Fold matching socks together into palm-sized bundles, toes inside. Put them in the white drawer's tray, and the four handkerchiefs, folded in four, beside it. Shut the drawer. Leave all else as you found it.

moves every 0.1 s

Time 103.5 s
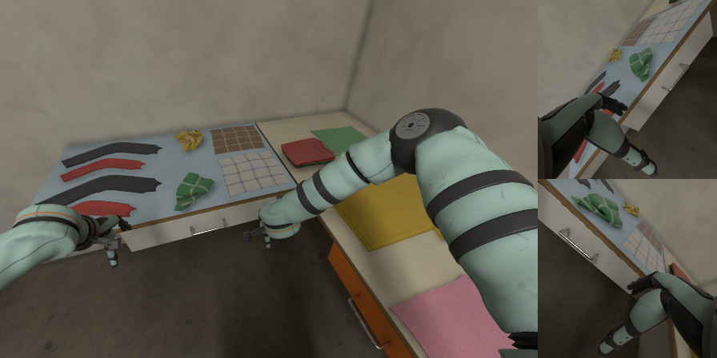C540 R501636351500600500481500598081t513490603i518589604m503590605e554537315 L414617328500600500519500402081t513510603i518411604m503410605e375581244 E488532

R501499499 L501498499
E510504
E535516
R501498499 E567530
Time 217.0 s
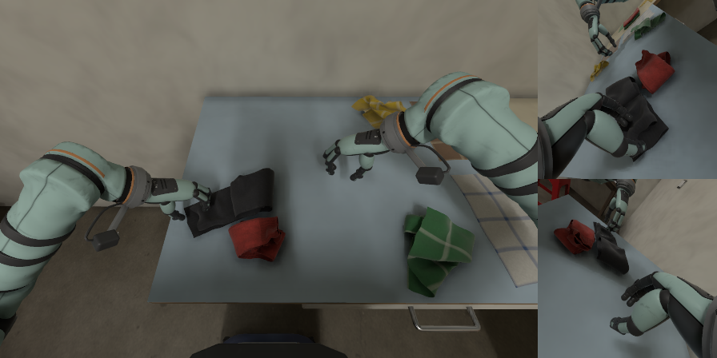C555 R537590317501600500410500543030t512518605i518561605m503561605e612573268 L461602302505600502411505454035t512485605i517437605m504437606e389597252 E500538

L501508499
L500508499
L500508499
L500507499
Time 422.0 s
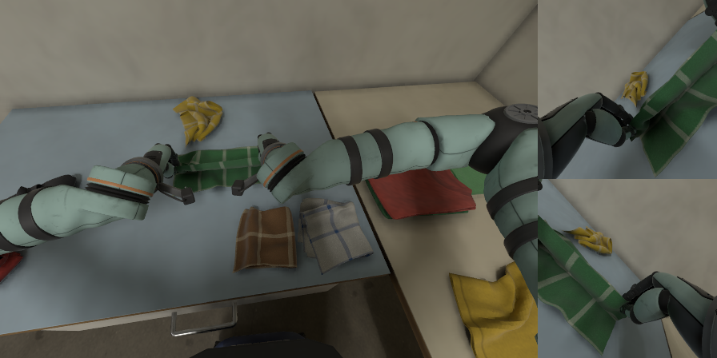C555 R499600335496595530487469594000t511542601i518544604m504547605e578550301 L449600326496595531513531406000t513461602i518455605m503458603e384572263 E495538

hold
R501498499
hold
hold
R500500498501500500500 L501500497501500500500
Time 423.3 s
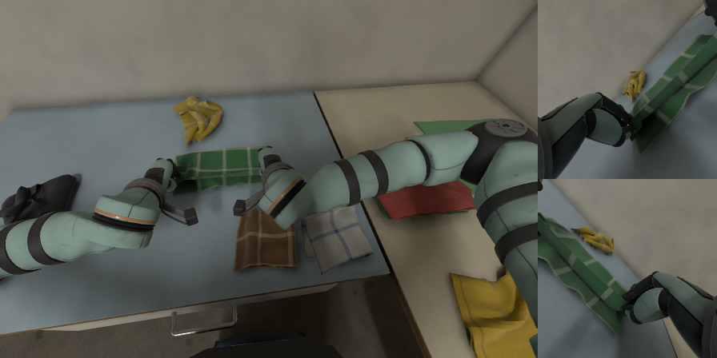C555 R500605330495593537487463592000t511542601i518544604m504547605e578556300 L449605322495593537512538408000t513461602i518455605m503458603e383577259 E495538

R501503495502500500500 L501503495502500501500
R501501497
L501499498
hold
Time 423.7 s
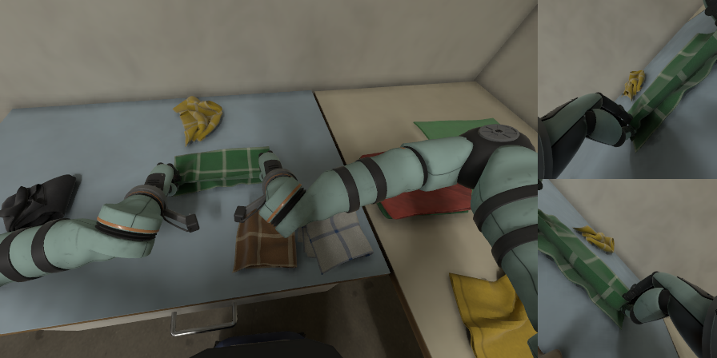C555 R500606329495592539487461591000t511542601i518544604m504547605e578558300 L449606320495592539512539409000t513461602i518455605m503458603e383578258 E495538

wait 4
R500499499
hold
R500498499
hold
hold
R500499499499500500500t505521488m500489494 L500498499499500499500t504476486i498518490
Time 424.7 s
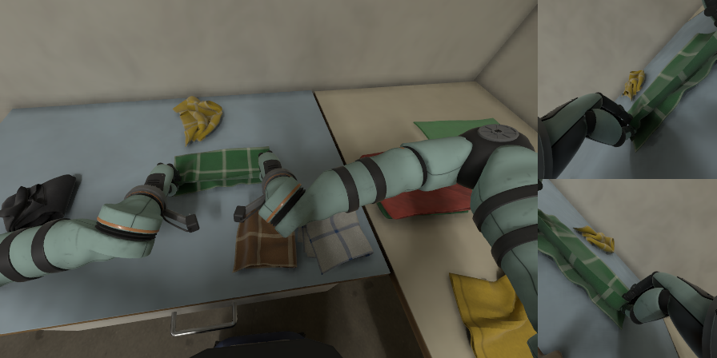C555 R500606329495592538487461591000t511542601i518544604m504547605e577558300 L449606320495592539512539409000t513461602i518455605m503458603e383578258 E495538

R500498498498500500500t504511494i499490495m500493496 L500498499498500499500t502486494i498511495m500502499
R501498498497500500500t502495502i500501500m499500499 L501498498497500500500t501502500i499500499m500495501
R501498498496500500500t502488503i500505501m499502500 L501498498496500500500t501509502i500496500m500493502
R501497497496500500500t502483503i499509501m499506499 L501497498496500500500t501514502i501492500m500490502
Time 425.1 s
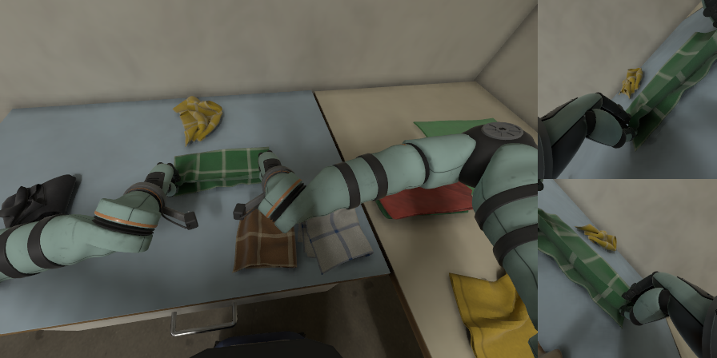C555 R500606328495594534487466593000t511536603i519547605m503548605e578557300 L449606320495594534513534407000t513465603i517453604m503453604e383577258 E495538

R501497497496500499500t503485503i498506501m500502500e499493502 L501497497496500499500t501512502i501495501m500494502
R501498497495500499500t501488501i499508500m500506500 L501498496495500499500t500510501i500493501m500494501
R501498496495500499500t500497500i500503500m500502500 L501498496495500499500t500504500i500497500m500497500
R501497496495500500500t499496500i500505500m500505500 L501497496495500500500t500504500i500496500m500496500
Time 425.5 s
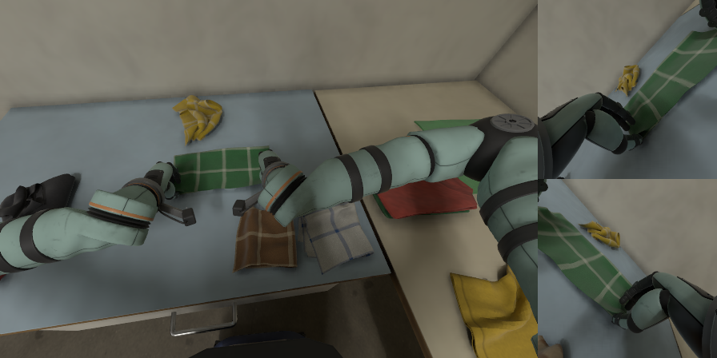C555 R500605326497596527487473595017t513524604i518554605m503553605e578554300 L449605318497596527513527405017t513476604i518446605m503446605e383576259 E495538

R501498495495500500500t499499500i500502500m500503500 L501497496495500500500t500501500i500498500m500498500
R501498495495500499500t500496500i500504500m500505500 L501498496495500499500t500504500i500496500m500496500
R501498495494500499500t500498500i500502500m500502500 L501498495494500499500t500502500
R501499494492500499500t500496500i500504500m500504500 L501499494493500499500t500503500i500496500m500496500
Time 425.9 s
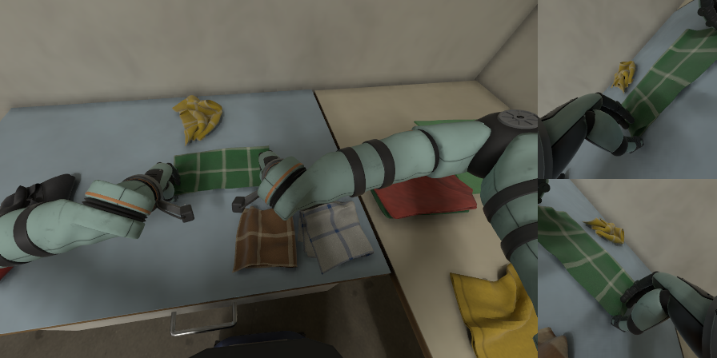C555 R501605324497598518487482597024t513521604i518557605m503557605e578552300 L450605316498598518513518403024t513479604i518442605m503442605e383574260 E495538

R501500493491500499500t500498500i500502500m500502500 L502500493491500499500t500502500
R501500493491500498500t500497500i500503500m500503500 L502500493491500499500t500503500i500498500m500498500
R501500494492500498500 L501500494492500499500
L500499496495500499500i500499500
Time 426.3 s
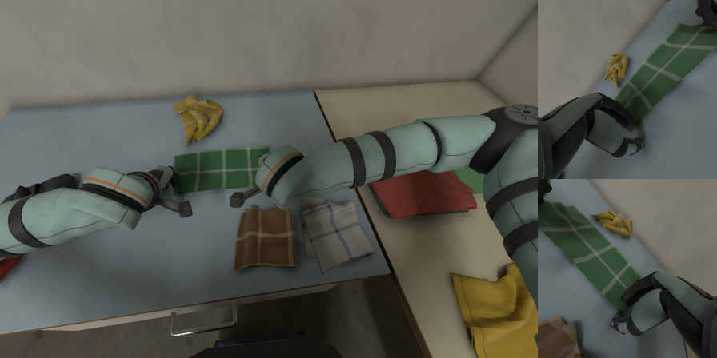C555 R501606322500600505487495599029t513519604i518560605m503560605e578550300 L450606313499600506513506401029t513481604i518440605m503440605e383573262 E495538

hold
R501498499
hold
R501497499 L501498499
R500492499 L501492499
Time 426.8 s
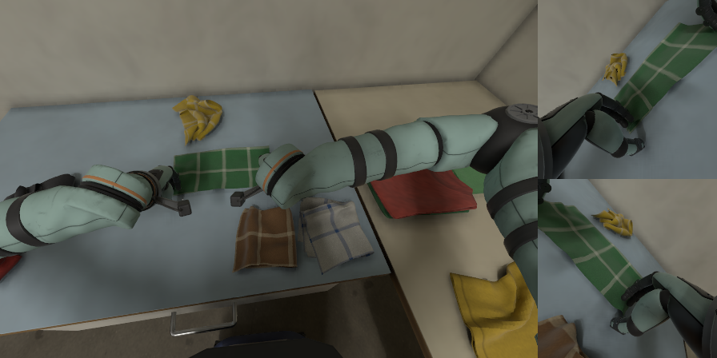C555 R501605321500600505486495599030t513518604i518561605m503561605e578550300 L450606313500600505513505401030t513482604i518440605m503440605e383572262 E495538

R500486499t500499500i500501500m500501500 L501485499t500501500i500499500m500499500
R501483499499498500500 L500482499500502500500
R501482501499495500500t500498500i500502500m500502500 L499482500500505500500t500502500i500498500m500497500
R501481504499491500500 L498481501499509500500
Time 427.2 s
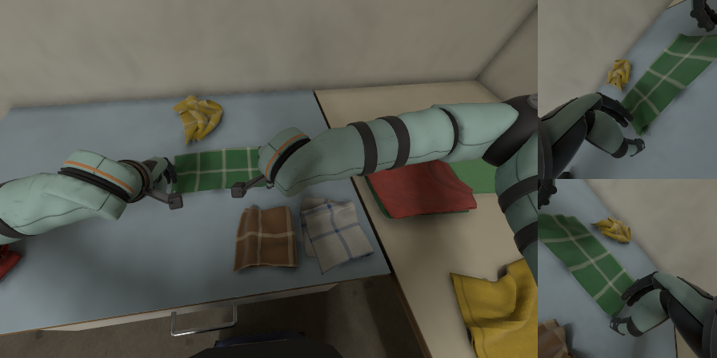C555 R501598322499600504481496598032t512517604i518562605m503562605e580546300 L450599313500600505508505400032t513483604i518438605m503438605e382568262 E495538

R502482506499487500500t500497500i500502500m500502500 L496482502498513500500t500503500i500497500m500497500
R502484507499486500500i500502500m500502500 L495484503498515500500
R503485508499486500500t500497500i500502500m500502500 L494485503499514500500t500503500i500497500m500498500
R503489506499487500500i500502500m500502500 L495488503500513500500m500498500
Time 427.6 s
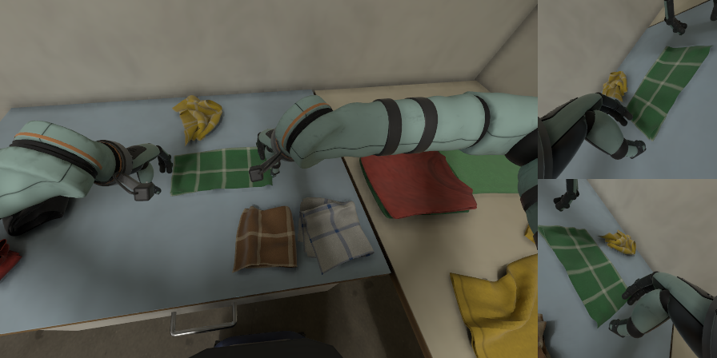C555 R502592326499600502461497592037t512514604i518564605m503564605e586544298 L447592315500600503486503401038t512486604i518435605m503435605e378563259 E495538

R502492504499489500500m500502500 L497492502499511500500
R501495502499494500500 L499495500499506500500
L500497499
hold
hold
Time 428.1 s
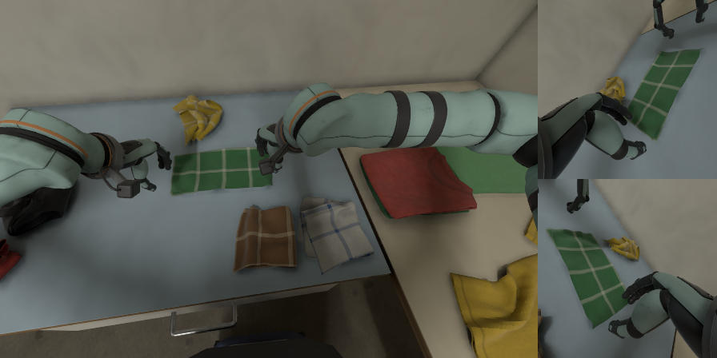C555 R502591327499600501454499589039t512514604i518565605m503566605e588543297 L446591315501600501478502402039t512486604i518435605m503434605e377562257 E495538

Le499492501
L501499499e497477501
Le497468501
Le498468501
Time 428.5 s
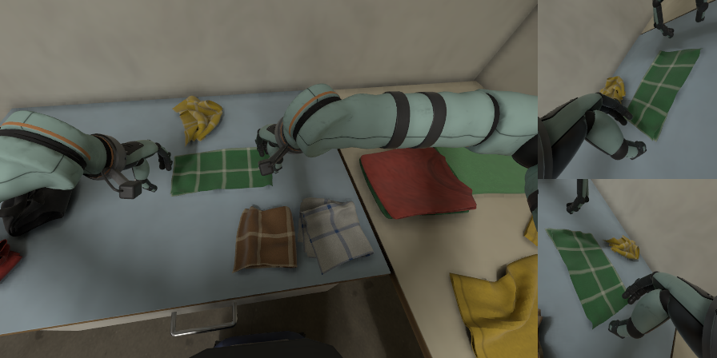C555 R502591327499600501454499589039t512514604i518565605m503566605e588544297 L447591316500600502479502402039t512486604i518435605m503434605e375553257 E495538

Le499470501
Le500472501
Le503476502
hold
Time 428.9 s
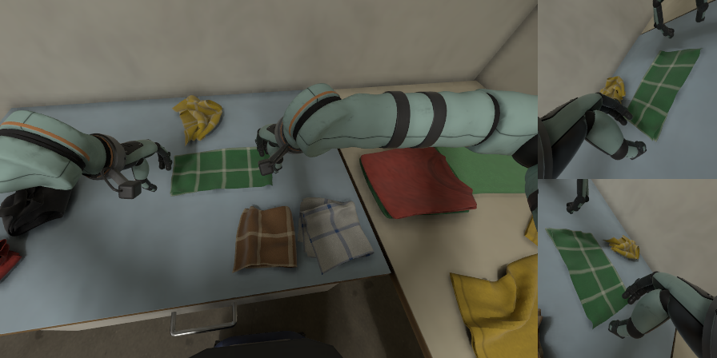C555 R502591327499600501454499589039t512514604i518565605m503566605e588544297 L447591316501600502479502402039t512486604i518435605m503434605e375540257 E495538

hold
hold
hold
R498498499500495500500t500499500i500501500 L499498501500505500500t500501500
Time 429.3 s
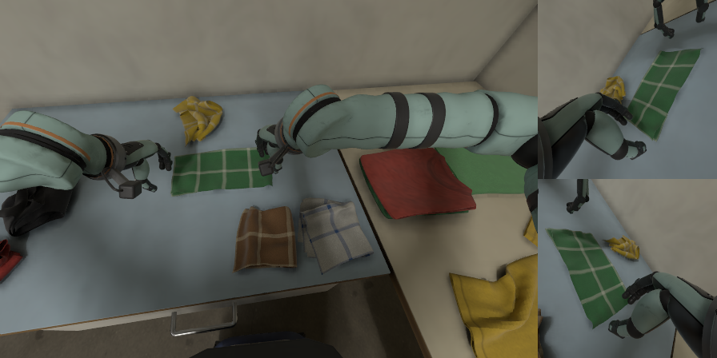C555 R502591327499600501453499588039t512514604i518565605m503566605e588544297 L447591316501600501478502403039t512486604i518435605m503434605e375540257 E495538

R496498498500490500500m500501500 L498498504500510500500i500499500
R492499498500487500500 L498497507500513500500
R489499498500485500500t501499500i500501500 L497497511500514500500t500501500m500499500
R486498497501484500500 L495498514500516500500
